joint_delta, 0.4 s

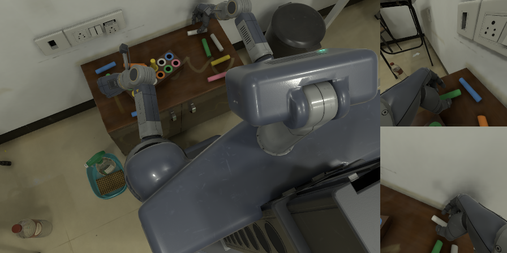R joints 15 37 -13 61 32 -61 -2, 646 -178 458, 0 39 -92, 100 2 1, 17, tips 15 24 124, 15 69 125, 6 44 74, -10 40 66, -22 39 59. L joints -6 18 -9 80 -40 -80 111, 566 231 441, 49 -4 -87, -8 -100 0, 17, tips 15 -25 125, 15 -70 126, 6 -44 74, -10 -40 66, -21 -39 60. Torso joints 222. Base. Camera -32 219 1479, 28 -17 -95, -43 -90 4

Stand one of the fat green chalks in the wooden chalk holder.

R506476538474513569554501t500501500i500500500m500500500r500500500 L500500500500500500500499t500500500i500500500m500501500r500500500l500500500
